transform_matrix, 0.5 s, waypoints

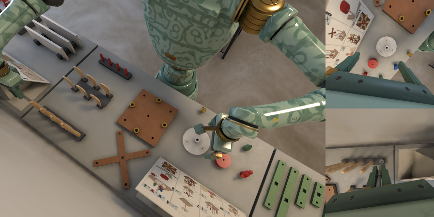R 658 -392 191, 22 4 -97, 17 -99 0, 11. L 415 324 228, 3 -8 -100, -94 -34 0, 110. Base. Camera 642 237 832, -36 -18 -92, -54 84 5
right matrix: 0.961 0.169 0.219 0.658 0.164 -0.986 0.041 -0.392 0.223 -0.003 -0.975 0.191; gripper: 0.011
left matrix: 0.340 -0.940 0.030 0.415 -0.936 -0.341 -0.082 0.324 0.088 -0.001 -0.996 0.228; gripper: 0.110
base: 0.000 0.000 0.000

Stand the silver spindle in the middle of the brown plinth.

right matrix: 0.942 0.257 0.217 0.629 0.250 -0.967 0.058 -0.369 0.225 -0.001 -0.974 0.259; gripper: 0.000
